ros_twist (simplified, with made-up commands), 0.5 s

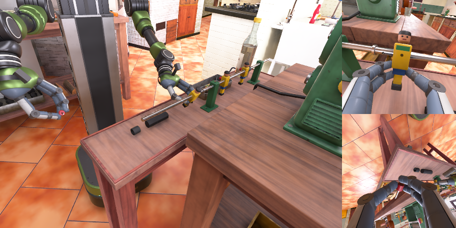R 463 -244 142, 31 53 -79, -65 73 23, 4, tips 0 -11 145, 12 7 145, -12 14 147. L 507 195 82, 90 23 -37, 25 -97 2, 19, tips 0 18 145, 12 -20 146, -12 -15 145. Base. Camera 983 -238 466, -65 48 -58, 55 83 6

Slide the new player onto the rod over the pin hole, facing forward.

right_twist: {linear: {x: 0.000, y: 0.000, z: 0.000}, angular: {x: 0.00, y: 0.00, z: 0.00}}
right_gripper: {position: 0.000}
right_thumb: {thumb_x: 0.000, thumb_y: 0.000, thumb_z: 0.000}
right_index: {index_x: 0.000, index_y: 0.000, index_z: 0.000}
right_middle: {middle_x: 0.000, middle_y: 0.000, middle_z: 0.000}
left_twist: {linear: {x: -0.004, y: 0.041, z: -0.001}, angular: {x: 0.00, y: -0.05, z: 0.00}}
left_gripper: {position: 0.004}
left_thumb: {thumb_x: 0.000, thumb_y: 0.000, thumb_z: 0.000}
left_index: {index_x: 0.000, index_y: 0.000, index_z: 0.000}
left_middle: {middle_x: 0.000, middle_y: 0.000, middle_z: 0.000}
cmd_vel: {linear: {x: 0.000, y: 0.000}, angular: {z: 0.000}}
